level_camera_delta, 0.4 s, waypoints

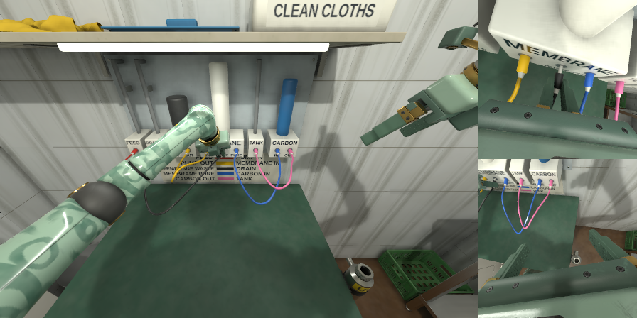R 306 133 297, -20 83 52, 94 1 34, 110. L -71 326 535, 16 83 53, 98 -18 -1, 13. Base. Head 0 33. Camera 619, 0 55 84, 100 0 0

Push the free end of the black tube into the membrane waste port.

R500500500 L499501504500500500487 B500500500
